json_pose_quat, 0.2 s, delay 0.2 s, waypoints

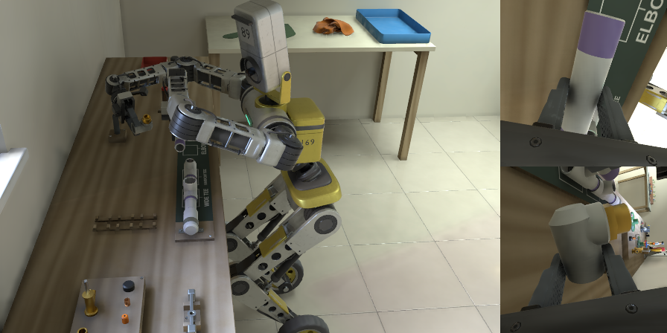R 473 -147 118, -33 85 -42, -11 41 90, 40. L 331 -71 113, 0 1 -100, -100 9 0, 32. Base. Camera 427 1507 953, -18 -83 -52, -98 20 2
{"right": {"position": [0.473, -0.147, 0.118], "rotation": [0.110, 0.135, -0.833, -0.525], "gripper": 0.040}, "left": {"position": [0.331, -0.071, 0.113], "rotation": [0.001, -0.675, 0.738, 0.003], "gripper": 0.032}, "base": [0.000, 0.000, 0.000]}

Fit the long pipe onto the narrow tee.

{"right": {"position": [0.461, -0.156, 0.125], "rotation": [0.121, 0.168, -0.791, -0.575], "gripper": 0.001}, "left": {"position": [0.298, -0.106, 0.048], "rotation": [0.005, -0.671, 0.741, 0.004], "gripper": 0.000}}
